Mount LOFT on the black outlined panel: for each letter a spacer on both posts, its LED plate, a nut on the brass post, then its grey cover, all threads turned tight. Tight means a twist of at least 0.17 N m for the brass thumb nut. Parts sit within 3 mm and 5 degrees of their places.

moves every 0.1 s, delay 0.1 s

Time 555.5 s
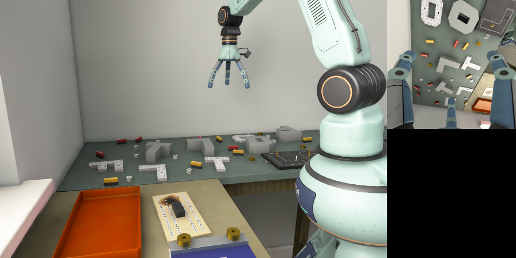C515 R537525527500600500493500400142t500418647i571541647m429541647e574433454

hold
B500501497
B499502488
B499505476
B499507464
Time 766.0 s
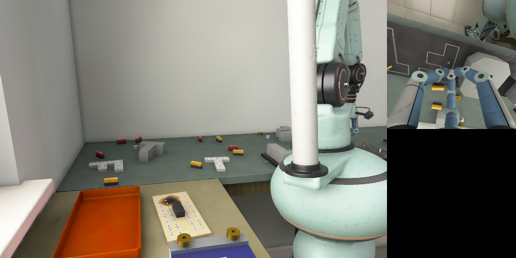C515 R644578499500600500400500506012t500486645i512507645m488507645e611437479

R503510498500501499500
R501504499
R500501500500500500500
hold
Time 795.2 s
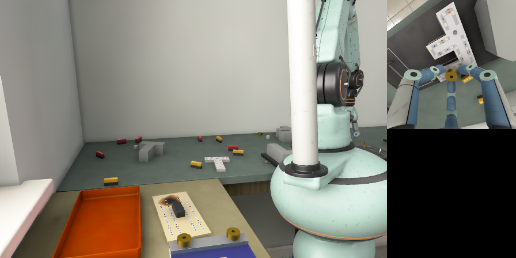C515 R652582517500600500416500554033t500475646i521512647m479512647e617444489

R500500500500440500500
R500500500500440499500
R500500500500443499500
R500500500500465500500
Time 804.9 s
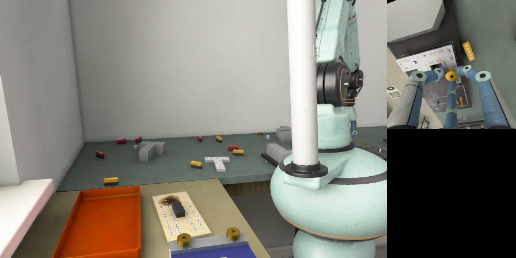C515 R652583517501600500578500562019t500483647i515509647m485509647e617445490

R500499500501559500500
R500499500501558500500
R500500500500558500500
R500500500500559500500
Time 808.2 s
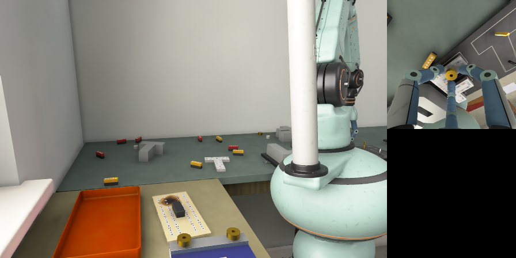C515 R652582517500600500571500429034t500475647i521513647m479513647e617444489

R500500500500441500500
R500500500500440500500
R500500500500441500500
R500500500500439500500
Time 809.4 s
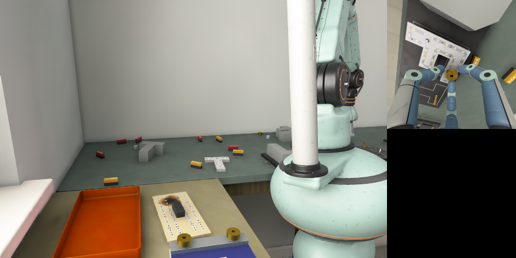C515 R652582517500600500457500590033t500476647i521513647m479513647e617444489

R500500500500440500500
R500500500500440500500
R500500500500439499500
R500500500500440499500
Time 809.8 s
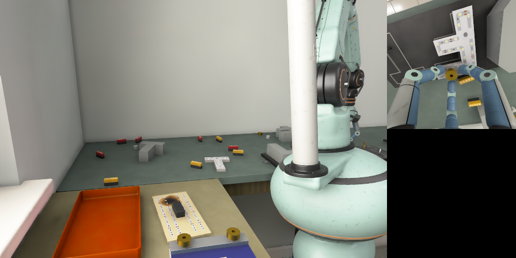C515 R652582517500600500406500534033t500476647i521513647m479513647e617444489

R500500500500440500500
R500500500500444500500
R500500500500465500500
hold
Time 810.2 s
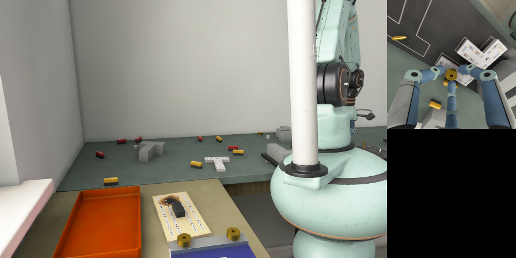C515 R652582517500600500408500461033t500476647i521513647m479513647e617444489

hold
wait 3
R500501500
hold
hold
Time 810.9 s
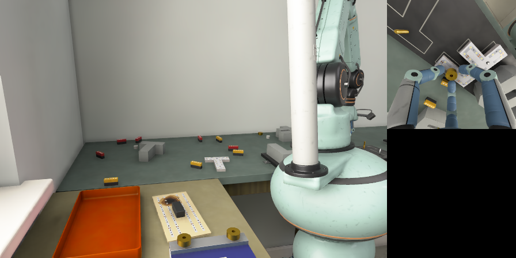C515 R652582517500600500409500459033t500476647i521513647m479513647e617444489

hold
Rt500505500i496497500m504497500
R500500499500501500500
R500500500500503500500t500505500i496497500m505497500
R500500500500506500500t500505500i496498500m505497500
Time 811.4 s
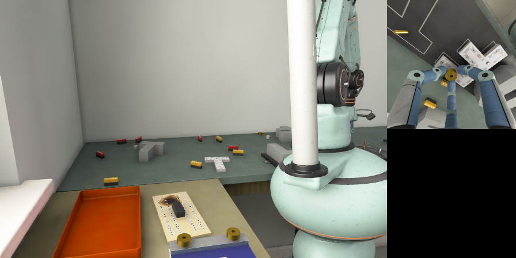C515 R652582517500600500408500461024t500481647i518510647m483510647e617444489

R500500500500514500500t500505500i496498500m505497500
R500500500500524500500t500500499i495498500m501499500
R500501500500539500500t500505498i495497498m506496497
R500501500500551500500t500509496i490495495m511493494
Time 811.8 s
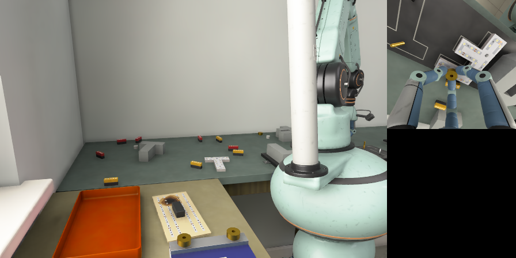C515 R652582517500600500400500497021t500482647i516509647m484510648e617444489

R500500500500557500500t500512495i487494492m513491492
R500500500500559500500i486493492m514490492
R500500500500559500500
R500500500500559500500
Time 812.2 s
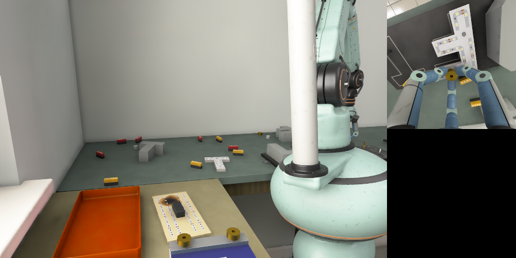C515 R652582517501600500433500575019t500483647i515508646m485509647e617444490

R500500500500558501500
R500500500500559501500
R500500500500557500500
R500500500500557500500
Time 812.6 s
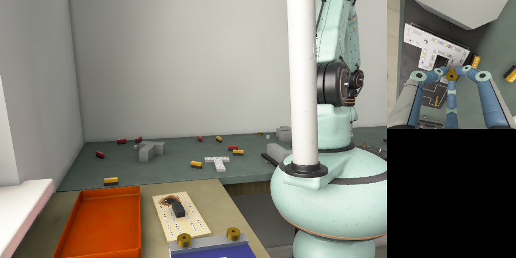C515 R652583517500600500514500599019t500483647i515508646m485509647e617445490

R500499500500558500500
R500499500500560500500
R500500500500559500500
R500500499501559500500
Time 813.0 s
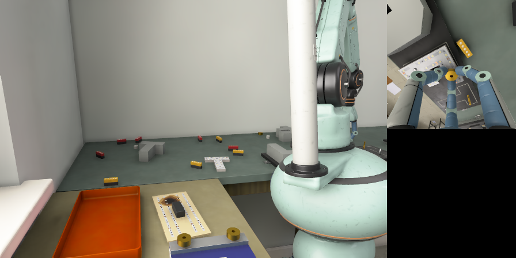C515 R652583517500600500584500554019t500483647i515508646m485509647e617445490

R500499499501559500500
R500499500500558500500i486494493m513490492
R500500500500559500500
R500500500500557500500
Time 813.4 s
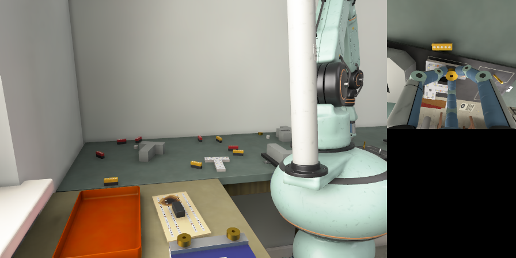C515 R652583517501600500595499469019t500483647i515508646m485509647e617445490

R500499500500558500500
R500499500500558500500
R500499499500558500500
R500499499500559500500
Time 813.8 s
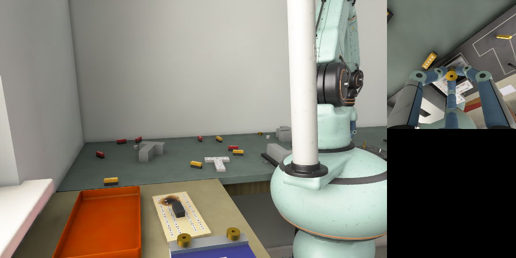C515 R652583517500600500537500407019t500483647i515508646m485509647e617445490

R500500500500558500500
R500499500500558500500
R500499500500558500500
R500500500500555500500
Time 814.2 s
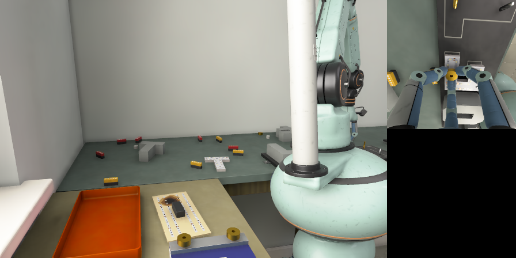C515 R652583517500600500453500412019t500483647i515508646m485509647e617445490

R500499499500534500500m512489493
R500499499500513500500
hold
Rm514491492
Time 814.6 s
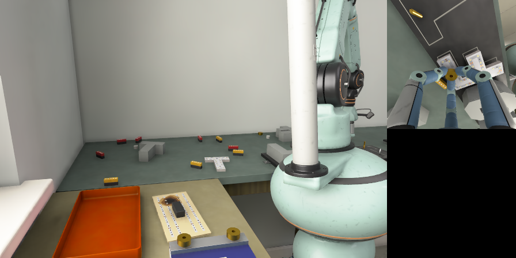C515 R652583517500600500428500431019t500483647i514509646m484508647e617445490

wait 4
Ri488493493
hold
hold
R500498500500495500500t500506497i494496497m507495496
R500498500500487500500t500501500i500500501m501500500
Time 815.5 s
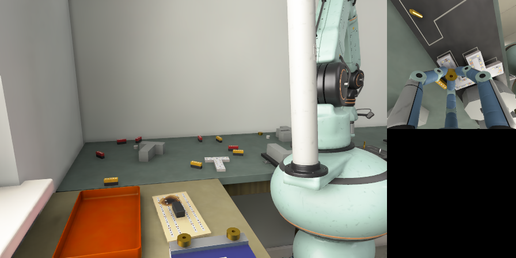C515 R652582517500600500430500428019t500482647i515509646m484508647e617444489

R500499500500468499500t500498500i502501500m498501500
R499499500500450499500t500496500i503502500m497502500
R499499500500441500500t500494499i506503499m495504499
R500500500500441500500t500495499
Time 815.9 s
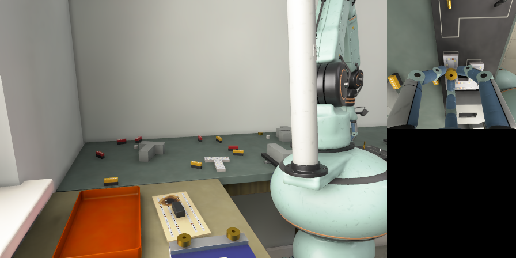C515 R652582517500600500488500401028t500478647i518511647m481510647e616444489

R501500500500441500500t500497500i503501500m498502500
R500500500500440500500m500501500
R500500500500439500500t500501500
R500500500500439500500t500501500
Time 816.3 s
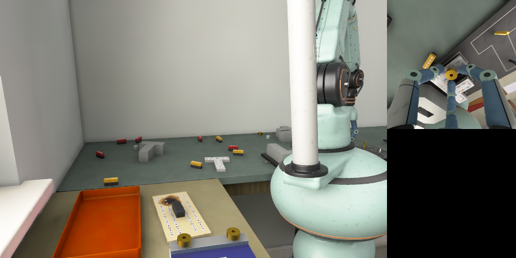C515 R652582517500600500570500428034t500475647i521512647m479512647e617444489

R500500500500440500500
R500500500500441500500
R500500500500439500500
R500500500500439500500
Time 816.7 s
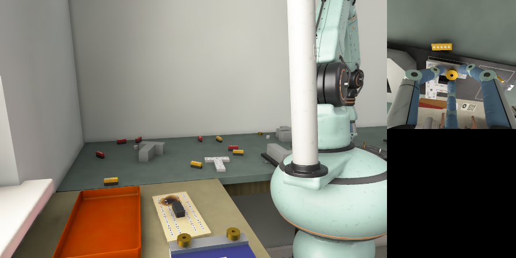C515 R652582517500600500599500511033t500476647i521512647m479513647e617444489

R500500500500441500500
R500500500500440500500
R500500500500441500500
R500500500500439500500
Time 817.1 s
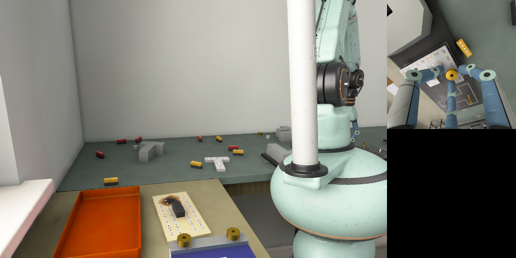C515 R652582517500600500554500584033t500476647i521512647m479513647e617444489

R500500500500440499500
R500500500500440499500
R500500500500440500500
R500500500500440500500
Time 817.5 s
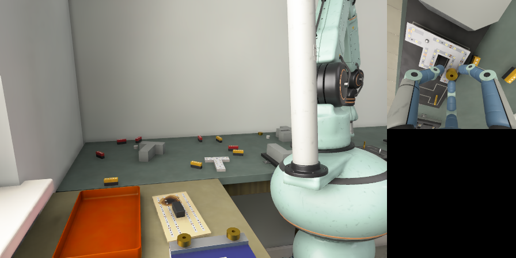C515 R652582517500600500457500590033t500476647i521512647m479513647e617444489

R500500500500440500500
R500500500500441500500
R500500500500440499500
R500500500500440499500
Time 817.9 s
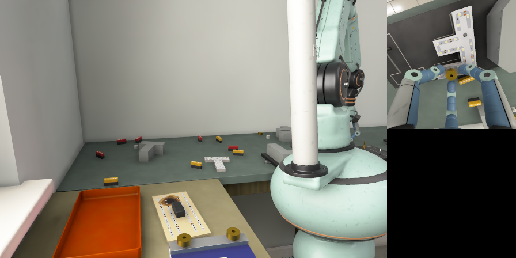C515 R652582517500600500406500534033t500476647i521512647m479513647e617444489

R500500500500440500500
R500500500500445500500
R500500500500464500500
R500500500500488500500
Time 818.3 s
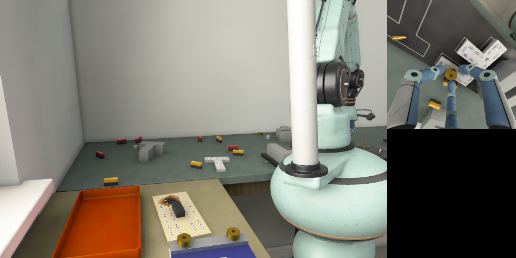C515 R652582517500600500408500461033t500476647i521512647m479513647e617444489

hold
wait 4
R500501500
hold
hold
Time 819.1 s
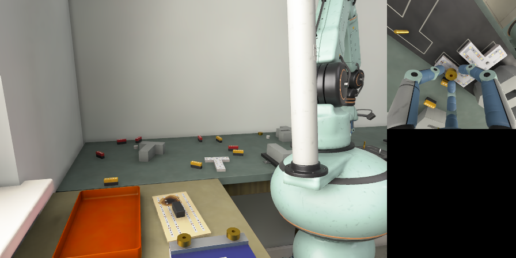C515 R652582517500600500409500459033t500476647i521512647m479513647e617444489

hold
Rt500505500i496498500m505497500
R500500500500501500500
R500500500500503500500t500505500i496497500m505497500
R500500500500506500500t500505500i496497500m505497500
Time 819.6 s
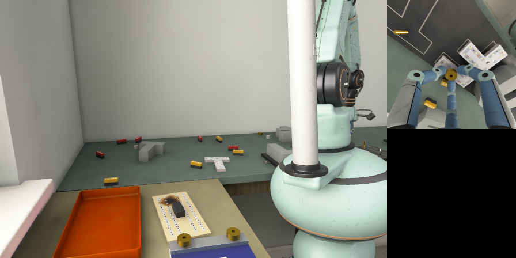C515 R652582517500600500408500461024t500480647i518510647m483510647e617444489

R500500500500514500500t500505500i496497500m505497500
R500500500500524500500t500500499i495498500m501499500
R500500500500538500500t500505497i495498497m506496496
R500501500500550500500t500509496i490495495m510492494
